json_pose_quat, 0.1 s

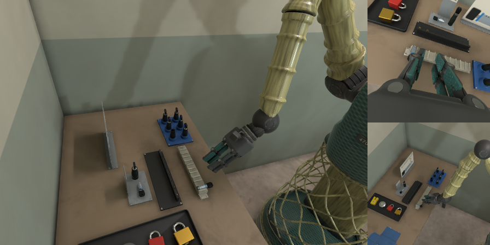R 727 -177 85, 72 -8 -69, -9 -100 2, 27. Base. Camera 1095 245 676, -38 -69 -61, -90 43 9
{"arm": {"position": [0.727, -0.177, 0.085], "rotation": [0.025, 0.918, -0.039, 0.393], "gripper": 0.027}, "base": [0.000, 0.000, 0.000]}

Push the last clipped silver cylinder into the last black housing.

{"arm": {"position": [0.725, -0.141, 0.077], "rotation": [0.020, 0.880, -0.036, 0.474]}}
